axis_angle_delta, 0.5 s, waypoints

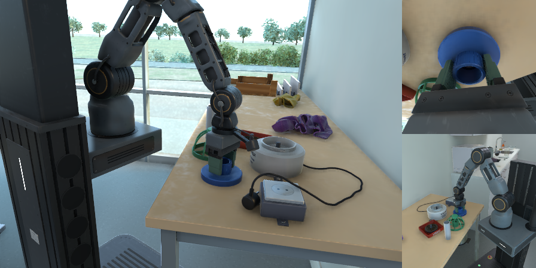R 146 -367 34, 0 0 -100, -100 4 0, 54. Base. Camera -480 -734 382, 77 55 -33, 59 -81 4

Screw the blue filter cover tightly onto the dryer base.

position: 0.6 -0.8 4.0; rotation: -0.79 -0.19 -0.58 0.1; gripper: 4.4
